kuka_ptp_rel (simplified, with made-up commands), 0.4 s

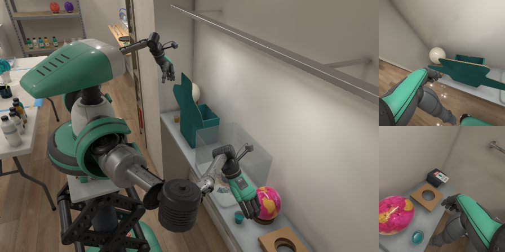R joints 109 76 -118 117 -127 91 -45, 453 -406 186, 21 6 -98, 6 -100 -4, 86, tips 15 -4 125, 21 98 126, 4 97 125, -13 98 122, -28 96 106. L joints 114 71 -82 112 85 -101 83, 451 296 408, -9 -29 -95, -73 -63 26, 96, tips 15 12 123, 21 -104 125, 4 -106 125, -13 -107 121, -28 -104 103. Torso joints 284. Base. Camera -40 -852 936, 40 73 -55, 88 -47 2

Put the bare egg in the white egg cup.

R: PTP_REL {A1 0.14, A2 0.09, A3 0.09, A4 0.13, A5 0.05, A6 0.16, A7 -0.07}
R: GRIP(86.2)
L: PTP_REL {A1 0.82, A2 -3.29, A3 -4.91, A4 -19.18, A5 -3.12, A6 3.18, A7 -11.26}
SET_torso({t1 -0.9})
